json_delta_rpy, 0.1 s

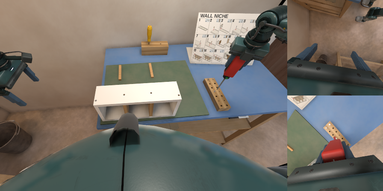R 503 -449 1017, 15 -8 -99, -51 -86 -1, 42. L 457 402 1009, 1 -1 -100, -100 2 -1, 110. Base. Head -6 54. Camera 102 -8 1402, 59 -6 -81, -10 -99 0

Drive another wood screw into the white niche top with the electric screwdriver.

{"right": {"position": {"x": 0.3, "y": 1.6, "z": -4.3}, "rotation": {"roll": -0.3, "pitch": -0.5, "yaw": 0.0}, "grip": 0.29}}
